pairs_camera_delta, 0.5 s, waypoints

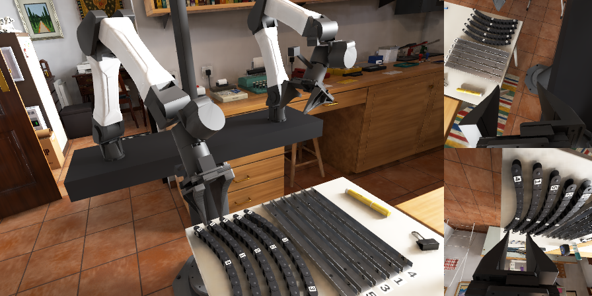R -21 144 550, 37 92 -15, 87 -28 41, 34. L 203 -116 752, -36 93 6, -68 -30 67, 75. Camera 1206, -9 -90 -42

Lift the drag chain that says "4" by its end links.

R: position x=+6 y=+22 z=+1 rotation rx=-0.2 ry=-0.1 rz=+0.1 grip=-3
